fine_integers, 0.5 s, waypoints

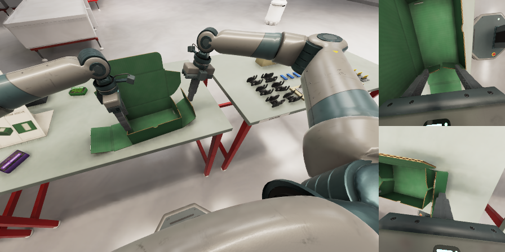R 619 -195 109, 0 26 -97, 8 -96 -26, 0. L 589 117 91, 0 1 -100, -100 -7 0, 86. Base. Camera 124 -26 557, 58 -19 -79, -32 -95 0
61929,-19468,10853,-28759,-1179,-108,0,58882,11738,9061,-22938,21368,10,8643,0,0,0

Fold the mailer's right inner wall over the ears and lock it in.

61236,-11148,12448,-30537,-1309,-1599,1500,58847,11882,7825,-22992,21367,23,8708,2,3,1
